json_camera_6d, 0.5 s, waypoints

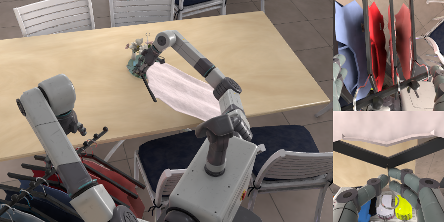R -146 -203 2046, -60 55 58, 11 78 -62, 0, tips 0 -8 145, 12 8 146, -12 8 146. L -291 110 1210, -7 68 73, 48 -62 62, 126, tips 0 75 145, 12 -74 147, -12 -74 147. Camera 1728, 7 -68 -73
{"right": {"position": [-0.146, -0.203, 2.046], "rotation": [0.791, 0.308, 0.528, 0.112, 0.776, -0.621], "gripper": 0.000, "thumb": [0.000, -0.008, 0.145], "index": [0.012, 0.008, 0.146], "middle": [-0.012, 0.008, 0.146]}, "left": {"position": [-0.291, 0.110, 1.210], "rotation": [-0.874, -0.395, 0.283, 0.481, -0.620, 0.620], "gripper": 0.126, "thumb": [0.000, 0.075, 0.145], "index": [0.012, -0.074, 0.147], "middle": [-0.012, -0.074, 0.147]}}

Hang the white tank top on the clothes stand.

{"right": {"position": [-0.131, -0.331, 1.908], "rotation": [0.451, 0.541, 0.710, 0.096, 0.762, -0.641], "gripper": 0.000, "thumb": [0.000, 0.000, 0.141], "index": [0.012, 0.001, 0.143], "middle": [-0.012, 0.001, 0.144]}, "left": {"position": [-0.291, 0.110, 1.210], "rotation": [-0.874, -0.396, 0.282, 0.481, -0.621, 0.619], "gripper": 0.126, "thumb": [0.000, 0.075, 0.145], "index": [0.012, -0.074, 0.147], "middle": [-0.012, -0.074, 0.147]}}
